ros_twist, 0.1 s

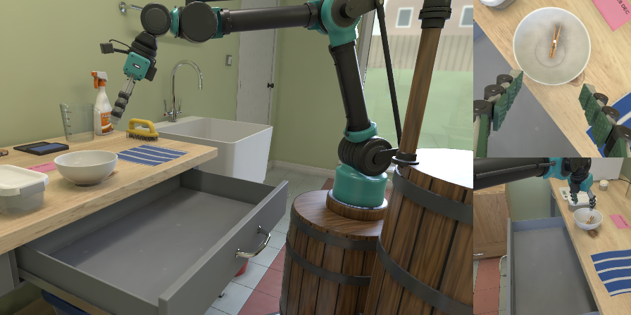R 263 722 333, 3 40 -91, 100 -7 0, 70. Camera -598 694 465, 91 -32 -28, -32 -95 5

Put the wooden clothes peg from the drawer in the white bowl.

finished: true
